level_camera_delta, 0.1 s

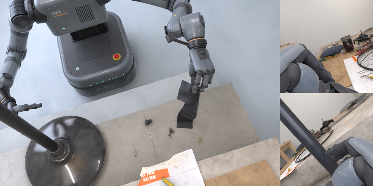R -569 1080 419, 98 18 -8, -7 -9 -99, 96, tips 17 -13 122, 29 106 124, 6 107 125, -18 107 121. L 83 911 436, -13 80 -58, -38 50 78, 0, tips 17 -39 124, 24 -51 125, 6 -47 124, -14 -43 56. Camera 1302, -11 90 42, 99 12 0

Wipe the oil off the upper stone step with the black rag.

R500500500500500500500 L513496456498496501500t504468484i498519491m500512492r500500500
